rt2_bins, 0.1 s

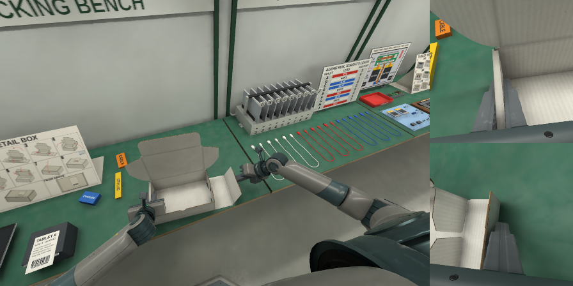R 534 -267 29, 37 50 -78, -9 -82 -57, 0. L 591 107 31, 80 -7 -60, -9 -100 0, 9. Base. Camera 127 -29 773, 65 -24 -72, -34 -94 0

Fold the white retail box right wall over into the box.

0 129 129 135 128 128 128 215 128 128 128 128 128 128 255 128 128 128
